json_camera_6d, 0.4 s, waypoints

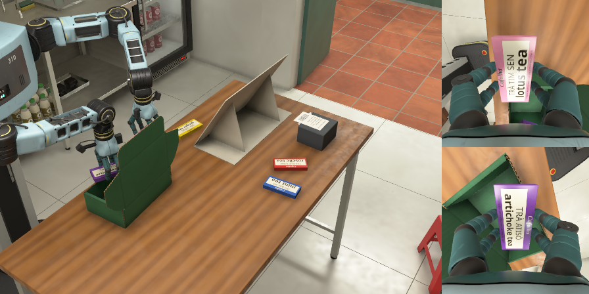R -359 71 1671, 0 79 61, -48 -54 69, 50, tips 19 -32 131, 19 34 131, -19 33 131, -19 -33 131. L -262 -50 1827, 0 80 61, 86 31 -41, 49, tips 19 31 130, 19 -34 131, -19 -34 131, -19 32 131. Base. Camera 1984, 0 -79 -61
{"right": {"position": [-0.359, 0.071, 1.671], "rotation": [-0.878, 0.292, -0.379, -0.478, -0.539, 0.694], "gripper": 0.050, "thumb": [0.019, -0.032, 0.131], "index": [0.019, 0.034, 0.131], "middle": [-0.019, 0.033, 0.131], "ring": [-0.019, -0.033, 0.131]}, "left": {"position": [-0.262, -0.050, 1.827], "rotation": [0.509, -0.521, 0.685, 0.861, 0.308, -0.405], "gripper": 0.049, "thumb": [0.019, 0.031, 0.130], "index": [0.019, -0.034, 0.131], "middle": [-0.019, -0.034, 0.131], "ring": [-0.019, 0.032, 0.131]}, "base": [0.000, 0.000, 0.000]}

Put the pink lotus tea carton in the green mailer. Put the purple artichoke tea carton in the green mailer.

{"right": {"position": [-0.331, 0.065, 1.684], "rotation": [-0.609, 0.488, -0.625, -0.793, -0.368, 0.486], "gripper": 0.035, "thumb": [0.019, -0.021, 0.129], "index": [0.019, 0.015, 0.127], "middle": [-0.019, 0.014, 0.127], "ring": [-0.019, -0.015, 0.127]}, "left": {"position": [-0.262, -0.050, 1.827], "rotation": [0.509, -0.521, 0.685, 0.861, 0.308, -0.406], "gripper": 0.035, "thumb": [0.019, 0.019, 0.128], "index": [0.019, -0.015, 0.126], "middle": [-0.019, -0.013, 0.126], "ring": [-0.019, 0.013, 0.126]}, "base": [0.000, 0.000, 0.000]}
